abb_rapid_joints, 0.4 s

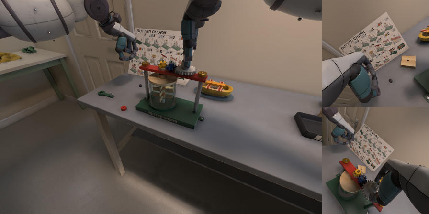R joints 146 18 -81 103 76 -85 67, 695 161 236, 0 0 -100, 94 33 0, 23, tips 22 28 153, 22 89 154, 9 54 85. L joints -14 108 63 99 86 -64 27, 782 483 163, 1 1 -100, -100 2 -1, 4, tips 24 -40 133, 27 -74 135, 9 -56 78. Torso joints 260. Base. Camera 261 39 372, 71 36 -61, 45 -89 0
T_ROB_R: MoveAbsJ [145.7,18.4,-81.2,103.1,76.5,-85.2,66.9], vmax, fine, tool0;
T_ROB_R: g_MoveTo 23.2;
T_ROB_R: Set_thumb [21.6,28.0,152.9];
T_ROB_R: Set_index [22.2,89.0,154.2];
T_ROB_R: Set_middle [8.9,54.2,84.8];
T_ROB_L: MoveAbsJ [-14.3,108.2,62.6,98.7,86.2,-64.0,26.6], vmax, fine, tool0;
T_ROB_L: g_MoveTo 4.1;
T_ROB_L: Set_thumb [24.2,-40.3,133.0];
T_ROB_L: Set_index [27.1,-73.5,134.9];
T_ROB_L: Set_middle [8.7,-56.0,78.2];
Set_torso [260.4];
Set_base [0.0,0.0,0.0];

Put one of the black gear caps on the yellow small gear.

T_ROB_R: MoveAbsJ [147.0,21.6,-79.5,101.3,79.2,-85.6,60.9], vmax, fine, tool0;
T_ROB_R: g_MoveTo 24.6;
T_ROB_R: Set_thumb [21.7,27.3,152.9];
T_ROB_R: Set_index [22.1,89.8,154.0];
T_ROB_R: Set_middle [8.9,53.9,92.6];
T_ROB_L: MoveAbsJ [-9.1,109.0,63.9,109.6,87.6,-69.1,34.0], vmax, fine, tool0;
T_ROB_L: g_MoveTo 0.0;
T_ROB_L: Set_thumb [25.0,-45.2,131.4];
T_ROB_L: Set_index [27.9,-69.0,133.2];
T_ROB_L: Set_middle [8.7,-55.6,78.9];
